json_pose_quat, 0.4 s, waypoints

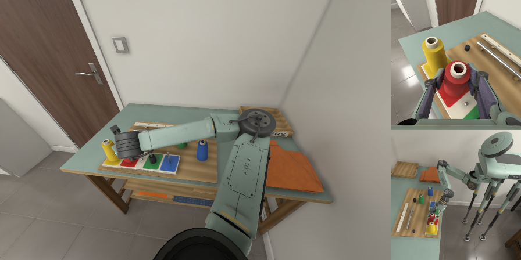R 608 351 879, 52 55 -66, 77 -63 7, 48. Base. Camera 241 7 1310, 76 7 -64, 9 -100 0
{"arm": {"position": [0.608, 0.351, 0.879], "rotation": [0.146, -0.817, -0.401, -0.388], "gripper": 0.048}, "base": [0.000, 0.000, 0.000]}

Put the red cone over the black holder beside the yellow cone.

{"arm": {"position": [0.608, 0.351, 0.874], "rotation": [0.146, -0.817, -0.402, -0.387], "gripper": 0.040}, "base": [-0.001, 0.000, 0.000]}
